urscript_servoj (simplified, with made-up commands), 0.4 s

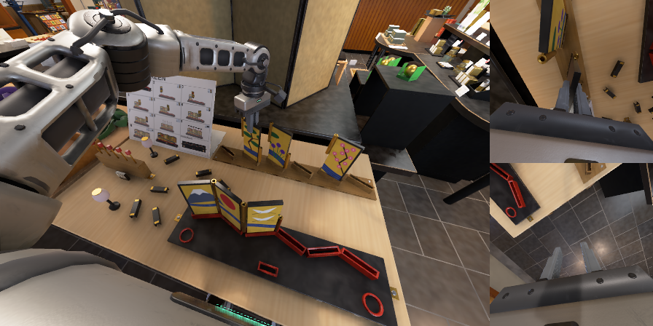R joints 135 78 -126 100 -80 96 -50, 388 -431 262, 0 0 -100, 94 -35 0, 36. L joints 101 16 -114 58 -69 78 -82, 572 127 170, 0 0 -100, -86 50 0, 9. Torso joints 395. Base. Head 16 48. Camera 116 22 506, 64 18 -74, 28 -96 0
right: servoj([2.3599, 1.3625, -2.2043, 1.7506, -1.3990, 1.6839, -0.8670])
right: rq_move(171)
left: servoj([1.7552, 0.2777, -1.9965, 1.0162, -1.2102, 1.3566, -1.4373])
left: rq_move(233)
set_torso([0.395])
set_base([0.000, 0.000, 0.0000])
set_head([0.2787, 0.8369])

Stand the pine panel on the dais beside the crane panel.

right: servoj([2.3589, 1.3619, -2.2043, 1.7499, -1.3990, 1.6828, -0.8672])
left: servoj([1.8557, 0.2745, -1.9487, 1.0078, -1.1733, 1.4772, -1.4363])
left: rq_move(254)
set_base([0.000, 0.000, -0.0003])
